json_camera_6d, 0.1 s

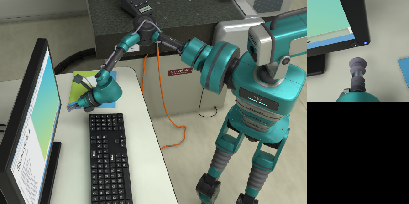R -313 25 1328, -88 35 32, -3 -71 70, 40. Camera 1054, 3 -70 -71
{"arm": {"position": [-0.313, 0.025, 1.328], "rotation": [-0.472, -0.611, -0.636, -0.030, -0.710, 0.704], "gripper": 0.040}}

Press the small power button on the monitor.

{"arm": {"position": [-0.326, 0.024, 1.328], "rotation": [-0.472, -0.610, -0.636, -0.030, -0.710, 0.703], "gripper": 0.040}}
